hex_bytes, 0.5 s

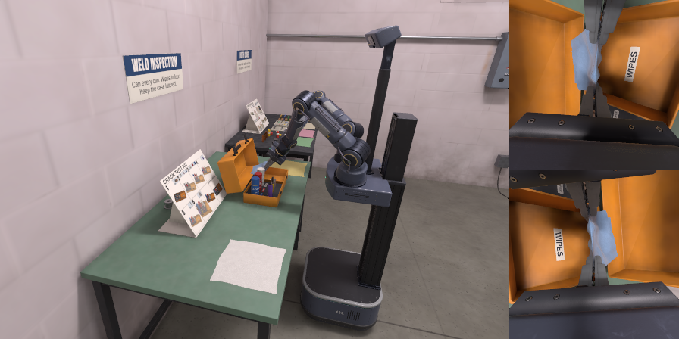R 111 680 1692, -61 76 -23, -79 -58 20, 2. L 90 680 1604, -53 81 25, 79 58 -21, 3. Base. Camera 804, 1 40 92, 100 -2 0

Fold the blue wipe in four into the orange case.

8047C87F8810802809F938018357F27E28077F6F80800800800
